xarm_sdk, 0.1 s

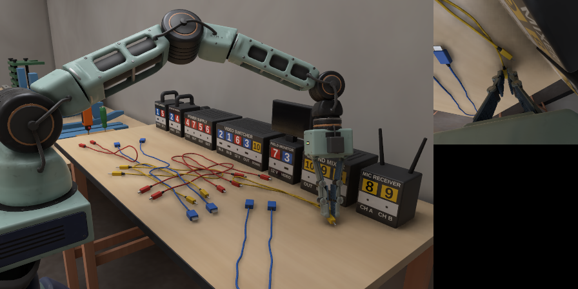R 583 -283 34, -16 -26 -95, 85 -53 0, 11. Base. Camera -68 -695 415, 58 75 -30, 79 -61 0
arm.set_servo_cartesian([582.9, -282.6, 33.8, 179.8, 17.8, 57.7])
arm.set_gripper_position(66)
base.move(0.0, 0.0, 0.0)

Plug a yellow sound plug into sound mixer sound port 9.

arm.set_servo_cartesian([582.7, -281.2, 62.8, 179.8, 17.8, 60.2])
arm.set_gripper_position(0)
base.move(0.0, 0.2, 0.0)
